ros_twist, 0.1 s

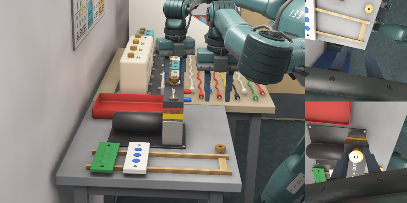R 427 -109 166, 0 0 -100, -95 -30 0, 36. L 318 157 202, 0 0 -100, -100 0 0, 39. Base. Camera 432 1359 626, 4 -94 -35, -100 -5 1

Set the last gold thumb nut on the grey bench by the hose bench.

right_twist: {linear: {x: 0.001, y: 0.001, z: 0.003}, angular: {x: 0.00, y: 0.01, z: -0.08}}
right_gripper: {position: 0.036}
left_twist: {linear: {x: 0.000, y: 0.000, z: 0.000}, angular: {x: 0.00, y: 0.00, z: 0.00}}
left_gripper: {position: 0.039}
cmd_vel: {linear: {x: 0.000, y: 0.000}, angular: {z: 0.00}}
